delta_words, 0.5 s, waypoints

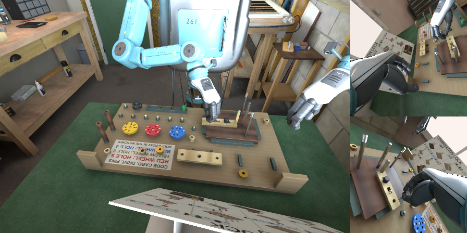R 109 416 468, 2 100 -6, 37 -6 -93, 8, tips 17 38 123, 23 60 124, 6 62 125. L 323 319 337, 0 100 0, 89 0 45, 42, tips 15 -18 125, 24 -75 126, 6 -75 125. Base. Camera 1306, -2 66 75, 100 3 0

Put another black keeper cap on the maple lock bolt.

R right 35 down 9 away 16 tipaway 0 close 8t500523489i498488496m500485493 L right 0 open 1t500500500i500500500m500500500 B500500500
